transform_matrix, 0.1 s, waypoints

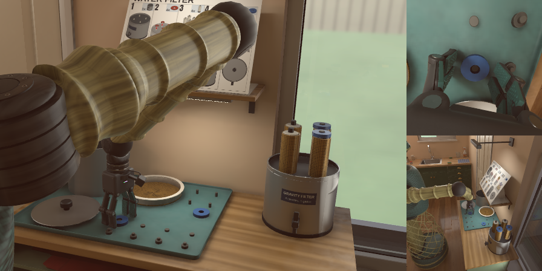R 672 23 27, 0 0 -100, -97 22 0, 70. Base. Camera -293 -593 631, 89 33 -30, 36 -93 3
matrix: -0.222 -0.975 0.000 0.672 -0.975 0.222 0.001 0.023 -0.001 0.001 -1.000 0.027; gripper: 0.070
base: 0.000 0.000 0.000

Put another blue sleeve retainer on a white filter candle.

matrix: -0.225 -0.974 -0.003 0.671 -0.974 0.225 -0.002 0.023 0.003 0.002 -1.000 0.027; gripper: 0.061
